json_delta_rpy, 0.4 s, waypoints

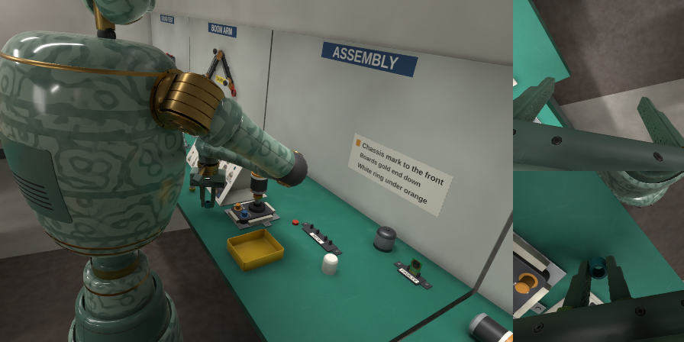R 305 -85 40, 0 1 -100, -50 87 1, 21. L 401 400 180, 0 1 -100, -42 91 1, 110. Base. Camera -435 -657 623, 79 43 -44, 50 -86 8

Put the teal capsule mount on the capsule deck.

{"right": {"position": {"x": 19.6, "y": -27.4, "z": 150.6}, "rotation": {"roll": -0.4, "pitch": 0.4, "yaw": -9.4}, "grip": 0.14}, "left": {"position": {"x": -0.2, "y": -0.2, "z": 0.2}}, "base": {"forward": -0.1, "left": 0.1, "turn_left": 0.0}}
